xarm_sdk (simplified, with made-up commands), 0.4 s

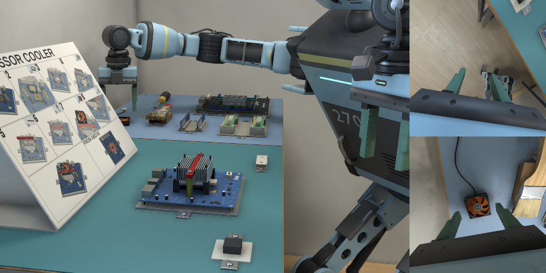R 535 -570 51, 0 0 -100, -93 37 0, 78. L 401 313 143, 0 0 -100, 1 -100 0, 54. Base. Camera 911 748 348, -43 -86 -28, -89 45 1
right.set_servo_cartesian([535.5, -569.8, 51.4, -179.9, 0.3, -111.7])
right.set_gripper_position(601)
left.set_servo_cartesian([401.1, 313.3, 143.1, 180.0, 0.1, 0.7])
left.set_gripper_position(415)
base.move(0.0, 0.0, 0.0)

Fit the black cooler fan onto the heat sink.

right.set_servo_cartesian([536.7, -568.7, 46.1, -179.7, 0.7, -111.6])
left.set_servo_cartesian([400.8, 313.4, 143.1, 180.0, 0.1, 0.7])
base.move(0.1, 0.2, 0.0)
